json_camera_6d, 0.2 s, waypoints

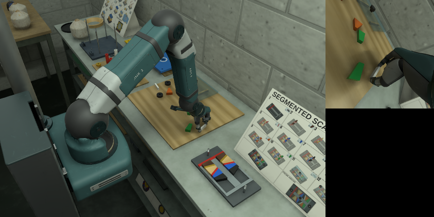R 180 78 1301, 12 80 58, 60 -52 60, 25, tips 15 19 124, 15 73 125, 6 44 71. Base. Camera 939, -2 -76 -65
{"arm": {"position": [0.180, 0.078, 1.301], "rotation": [-0.788, -0.282, 0.547, 0.604, -0.524, 0.600], "gripper": 0.025, "thumb": [0.015, 0.019, 0.124], "index": [0.015, 0.073, 0.125], "middle": [0.006, 0.044, 0.071]}, "base": [0.000, 0.000, 0.000]}

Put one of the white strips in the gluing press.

{"arm": {"position": [0.180, 0.078, 1.300], "rotation": [-0.789, -0.282, 0.547, 0.604, -0.523, 0.601], "gripper": 0.011, "thumb": [0.015, 0.027, 0.123], "index": [0.016, 0.066, 0.124], "middle": [0.006, 0.044, 0.070]}, "base": [0.000, 0.000, 0.001]}
